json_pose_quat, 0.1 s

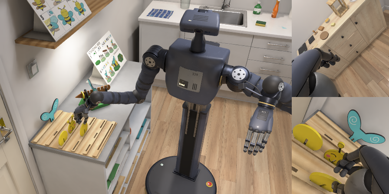R 351 -548 103, 0 0 -100, 20 -98 0, 15, tips 15 33 124, 24 63 125, 6 63 125, -10 40 66, -22 39 60. L 422 358 457, 0 0 -100, -100 0 0, 96, tips 15 12 123, 21 -106 124, 4 -106 125, -13 -107 122, -28 -104 102. Base. Camera 1286 347 1223, -71 -36 -60, -46 89 2
{"right": {"position": [0.351, -0.548, 0.103], "rotation": [0.000, -0.995, -0.101, 0.002], "gripper": 0.015, "thumb": [0.015, 0.033, 0.124], "index": [0.024, 0.063, 0.125], "middle": [0.006, 0.063, 0.125], "ring": [-0.010, 0.040, 0.066], "little": [-0.022, 0.039, 0.060]}, "left": {"position": [0.422, 0.358, 0.457], "rotation": [0.000, 0.707, -0.707, 0.000], "gripper": 0.096, "thumb": [0.015, 0.012, 0.123], "index": [0.021, -0.106, 0.124], "middle": [0.004, -0.106, 0.125], "ring": [-0.013, -0.107, 0.122], "little": [-0.028, -0.104, 0.102]}, "base": [0.000, 0.000, 0.000]}

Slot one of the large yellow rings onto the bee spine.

{"right": {"position": [0.351, -0.548, 0.094], "rotation": [0.000, -0.995, -0.102, 0.001], "gripper": 0.009, "thumb": [0.015, 0.035, 0.124], "index": [0.024, 0.058, 0.125], "middle": [0.006, 0.059, 0.125], "little": [-0.021, 0.039, 0.059]}}
